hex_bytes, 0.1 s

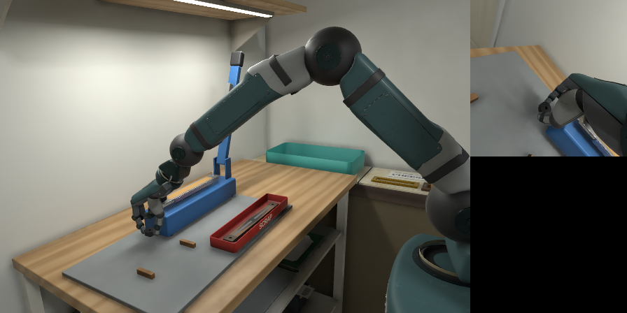R -224 384 758, 0 100 0, -93 0 38, 10, tips 15 30 124, 15 65 125, 7 44 66. Base. Camera 435, -1 26 97, 100 4 0

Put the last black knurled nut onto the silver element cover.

77C7C470780A80182CFFF800800800800800800800800800800800800
